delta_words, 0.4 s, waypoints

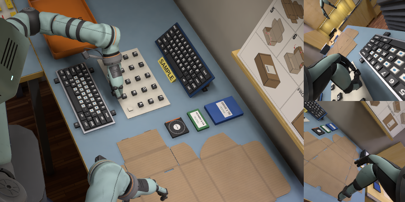R 61 1190 570, 0 100 0, 97 0 26, 81, tips 13 -10 103, 18 89 104, 3 90 105. L -28 1355 1030, 1 100 0, -43 0 90, 6, tips 14 -26 90, 15 -51 91, 5 -37 57. Base. Camera 1393, 6 80 60, 100 -7 0

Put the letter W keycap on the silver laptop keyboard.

R right 0 L left 83 down 3 away 57 tipaway 0 close 3t500499499i500502499m500500501 B500500500
